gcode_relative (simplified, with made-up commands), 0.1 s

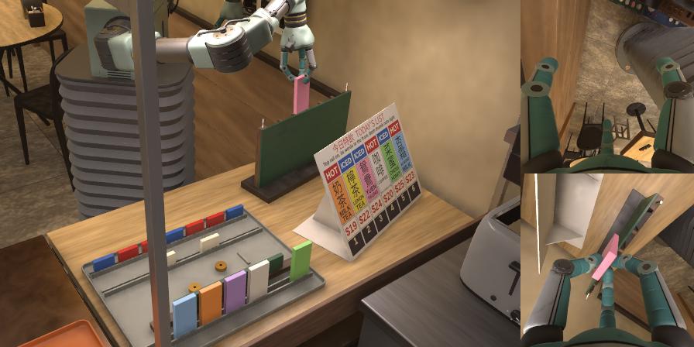R 543 -151 353, 18 -6 -98, -74 64 -18, 12, tips 0 -17 147, 10 8 145, -10 7 145. L 299 262 288, 0 0 -100, 0 -100 0, 142, tips 0 82 147, 71 -41 147, -71 -41 147. Base. Camera 525 -1626 974, -5 84 -54, 100 9 5

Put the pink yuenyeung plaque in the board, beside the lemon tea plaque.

T1 G91 G1 X7.6 Y20.4 Z-2.2 A0.0 B0.0 C0.0 S0.0
